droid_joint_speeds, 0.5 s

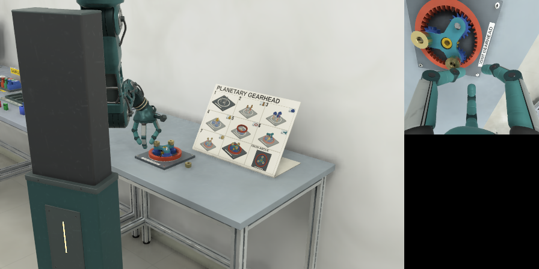R joints -22 14 87 -35 -81 -120, 485 95 71, 0 0 -100, -77 64 0, 39, tips 0 -22 150, 27 15 153, -26 15 153. Torso joints 822. Base. Camera -1076 -760 745, 88 34 -34, 37 -93 1

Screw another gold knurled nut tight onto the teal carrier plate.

[0.07, 0.06, -0.07, 0.02, 0.06, -0.04, 0.67, 0.000, -0.002, 0.000, 0.000, 0.000, 0.000, 0.000, 0.000, 0.000, 0.000, 0.001, 0.000, -0.002]
